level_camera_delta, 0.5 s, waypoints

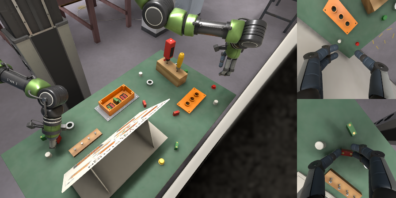R -363 718 321, -29 96 6, -12 -10 99, 24, tips 0 -21 145, 12 19 146, -12 22 147. L 378 536 604, 0 100 0, 7 0 100, 40, tips 0 29 145, 12 -28 146, -12 -28 146. Base. Camera 1604, 5 79 61, 100 -6 0

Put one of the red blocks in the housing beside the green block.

R506471505500497500485t500502500i500500500m500497499 L500500500500500500501t500500500i500500500m500500500 B500500500
